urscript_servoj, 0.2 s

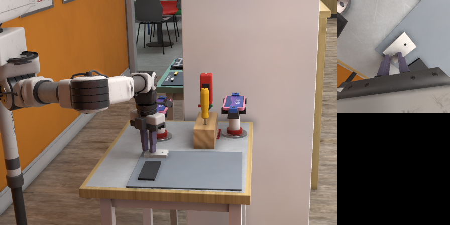R joints 45 99 -95 128 -87 81 25, 603 121 33, 1 0 -100, 84 -54 1, 22. Torso joints 631. Base. Camera 859 -1476 665, -11 95 -30, 99 11 -3
servoj([0.7797, 1.7250, -1.6632, 2.2276, -1.5152, 1.4057, 0.4344])
rq_move(204)
set_torso([0.631])
set_base([0.000, 0.000, 0.0000])

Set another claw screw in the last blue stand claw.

servoj([0.7795, 1.7233, -1.6665, 2.2272, -1.5196, 1.4036, 0.4349])
rq_move(255)
set_base([0.000, 0.000, -0.0002])
